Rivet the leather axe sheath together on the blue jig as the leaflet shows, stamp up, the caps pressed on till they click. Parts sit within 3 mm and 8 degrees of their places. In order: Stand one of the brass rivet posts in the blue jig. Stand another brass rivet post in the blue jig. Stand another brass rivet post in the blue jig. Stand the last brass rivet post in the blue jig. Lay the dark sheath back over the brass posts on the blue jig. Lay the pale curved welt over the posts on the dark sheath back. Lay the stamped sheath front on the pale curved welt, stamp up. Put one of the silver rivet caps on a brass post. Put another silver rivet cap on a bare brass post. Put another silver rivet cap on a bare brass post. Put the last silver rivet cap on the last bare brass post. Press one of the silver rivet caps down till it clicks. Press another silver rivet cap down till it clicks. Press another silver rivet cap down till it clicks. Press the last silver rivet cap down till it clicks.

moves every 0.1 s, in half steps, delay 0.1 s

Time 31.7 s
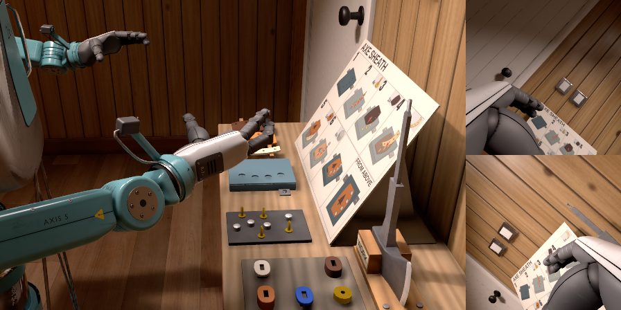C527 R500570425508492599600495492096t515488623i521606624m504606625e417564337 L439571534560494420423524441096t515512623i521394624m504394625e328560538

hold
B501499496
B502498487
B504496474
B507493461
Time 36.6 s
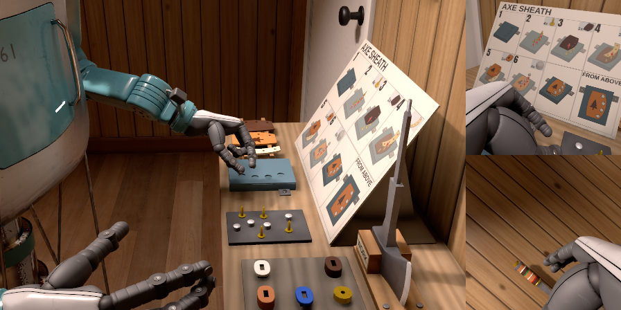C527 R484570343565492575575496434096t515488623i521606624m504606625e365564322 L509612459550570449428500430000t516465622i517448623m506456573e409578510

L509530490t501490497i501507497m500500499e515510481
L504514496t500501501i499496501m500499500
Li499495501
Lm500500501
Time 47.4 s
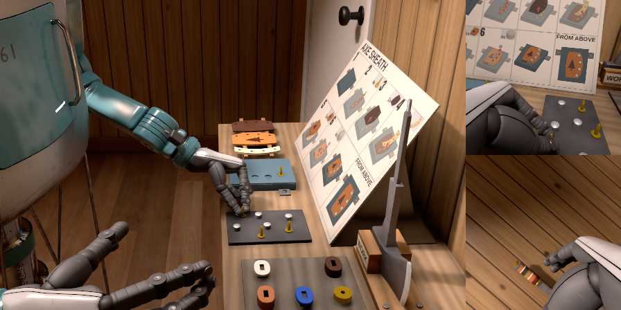C527 R484570343565492575575495434096t515488623i521606624m504606625e365564322 L506627451535572440413500450000t515461626i516445627m506456574e411578511

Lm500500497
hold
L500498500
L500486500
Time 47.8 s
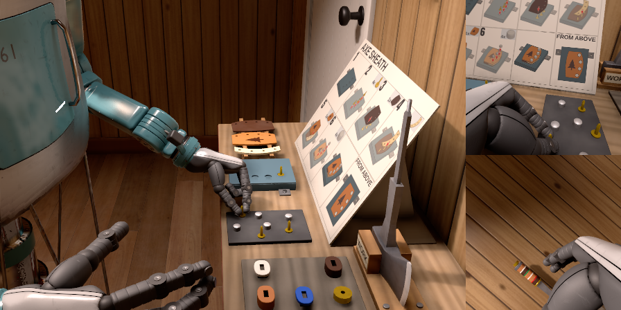C527 R484570343565492575575495434096t515488623i521606624m504606625e365564322 L506627451535572440413500450000t515462624i516445625m506456571e411578511

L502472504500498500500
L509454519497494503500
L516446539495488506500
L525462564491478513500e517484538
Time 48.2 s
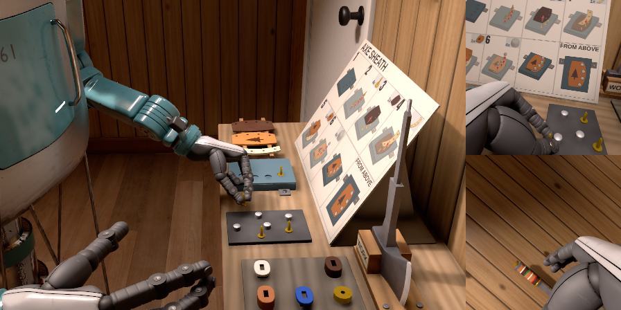C527 R484570343565491575575495434096t515488623i521606624m504606625e365564322 L507620454536572440415498447000t515462624i516445625m506456571e411577513

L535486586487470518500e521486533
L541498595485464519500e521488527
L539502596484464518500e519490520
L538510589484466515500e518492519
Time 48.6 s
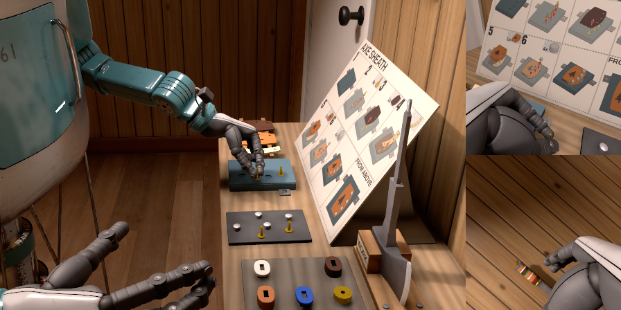C527 R484570343565492575575495434096t515488623i521606624m504606625e365564322 L515616471540571441430482431000t515462624i516445625m506456571e415574520

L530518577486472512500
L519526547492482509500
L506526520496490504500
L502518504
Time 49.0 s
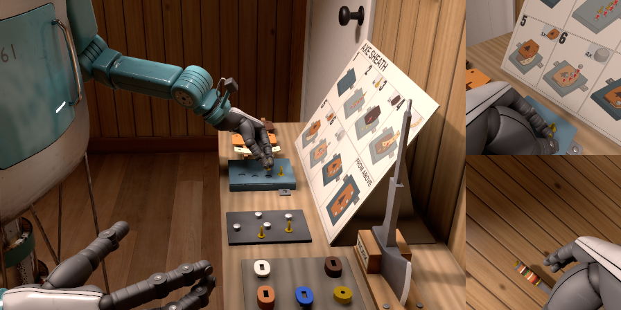C527 R484570343565492575575495434096t515488623i521606624m504606625e365564322 L520620485544569442445471422000t515462624i516445625m506456571e418573523

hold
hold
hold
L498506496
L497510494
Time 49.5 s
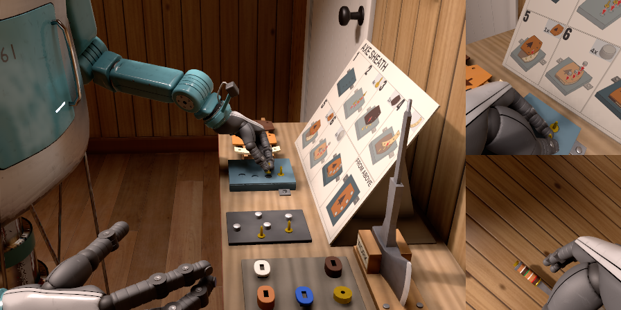C527 R484570343565492575575495434096t515488623i521606624m504606625e365564322 L520622485545569443446470422000t515462624i516445625m506456571e418574522

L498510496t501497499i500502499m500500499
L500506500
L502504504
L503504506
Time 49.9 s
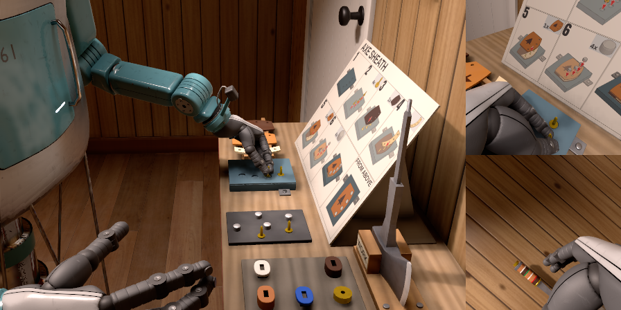C527 R484570343565492575575495434096t515488623i521606624m504606625e365564322 L520624484545569443445470422000t515462624i516445625m506456570e418574521

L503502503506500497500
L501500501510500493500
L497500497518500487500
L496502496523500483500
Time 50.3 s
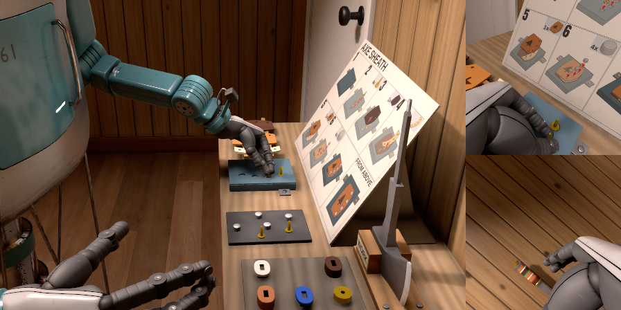C527 R484570343565492575575495434096t515488623i521606624m504606625e365564322 L521624485547570445445474421000t515461624i516445625m506456570e417575519

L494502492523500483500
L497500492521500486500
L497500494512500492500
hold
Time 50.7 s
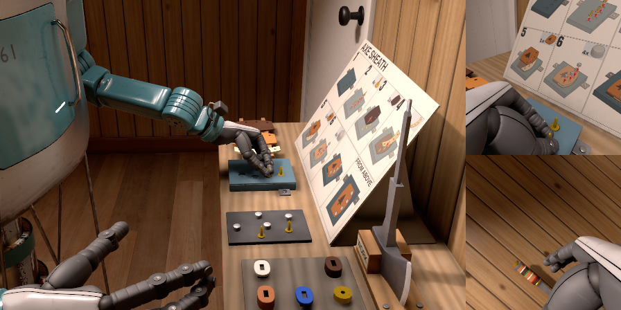C527 R484570343565492575575495434096t515488623i521606624m504606625e365564322 L520624484555572458443495418000t515462624i516445625m506456570e412578510

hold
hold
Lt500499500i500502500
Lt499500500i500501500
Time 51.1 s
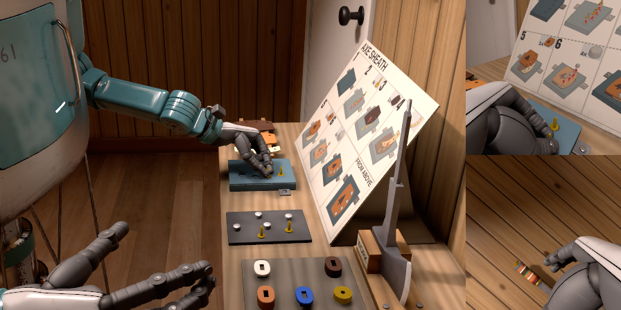C527 R484570343565492575575495434096t515488623i521606624m504606625e365564322 L520625484555572458443496418000t515462624i516445625m506456570e412578510

Lt500501500i500499500
Lt500502500i500498500
Lt501502500i500497500
Lt500503500i499497500
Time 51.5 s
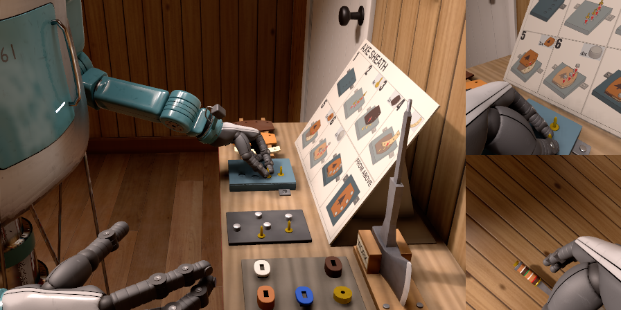C527 R484570343565492575575495434096t515488623i521606624m504606625e365564322 L520625484555572458443496418000t515463624i516443626m506456570e412578510

Lt500504500i499496500m500500502
hold
Li500497500m500500502
Lm500500502
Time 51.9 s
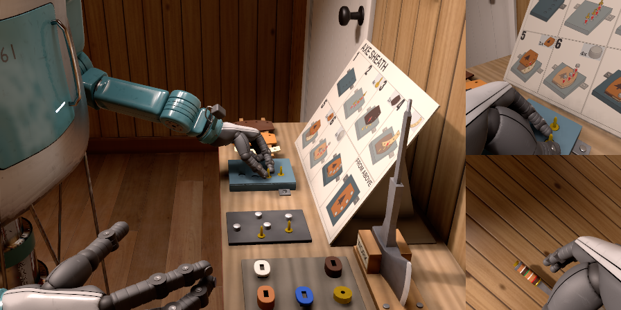C527 R484570343565492575575495434096t515488623i521606624m504606625e365564322 L520625484555572458443496418004t515467624i515440626m507456572e412578510

L500494500t500501500i500499500e502496507
L500482500e503494511
L502470489500502500500m500500501e503496508
L501462466501506499500e507502501
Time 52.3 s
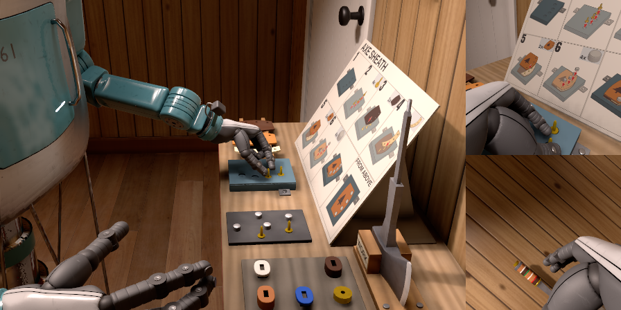C527 R484570343565492575575495434096t515488623i521606624m504606625e365564322 L520622484555572458443496418006t515468624i516439626m507456573e412578512

L503468440501514499500
L505484421501522499500
L506498408501526499500
L506504405503530497500e531508487
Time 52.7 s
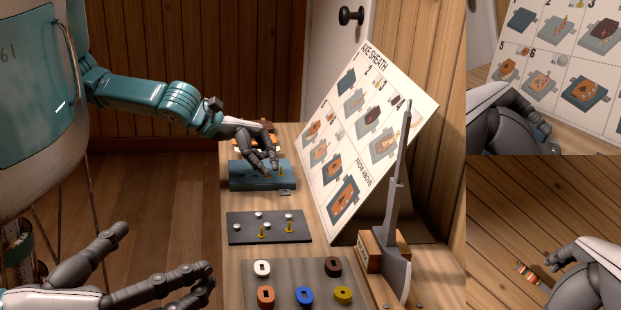C527 R484570343565491575575495434096t515488623i521606624m504606625e365564322 L520617470551572452433497425006t515468624i516439626m507456574e415579511

L505508409503530497500e532508489
L504514419501524499500e529508483
L503516435499518499500
L502514456499512499500
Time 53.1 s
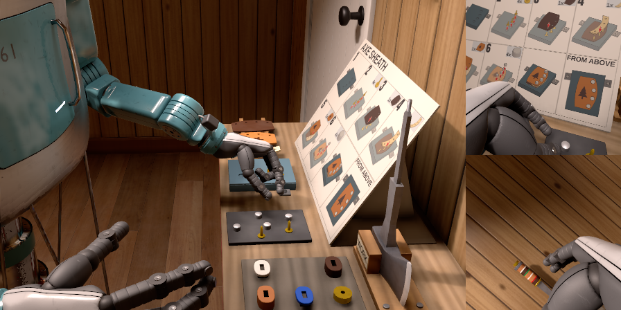C527 R484570343565492575575495434096t515488623i521606624m504606625e365563322 L521620450541572444420500440006t515468624i516439626m507456574e422581505

L500510476
hold
hold
L500500500
